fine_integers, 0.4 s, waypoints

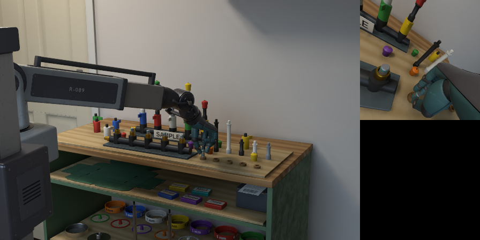R 639 -375 885, 0 0 -100, 87 -50 0, 10, tips 15 34 122, 24 58 122, 6 60 123, -8 31 78, -18 32 70. Base. Camera -946 -863 1384, 92 33 -23, 34 -94 -1
63930,-37487,88518,-27149,-15764,24,996,1500,3393,12170,2386,5793,12193,637,5984,12306,-847,3112,7795,-1832,3215,7015,0,0,0

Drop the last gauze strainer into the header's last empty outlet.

63953,-37464,88332,-27168,-15802,-12,919,1502,3391,12181,2390,5893,12253,637,5765,12303,-848,3098,7750,-1780,3163,7030,0,1,0
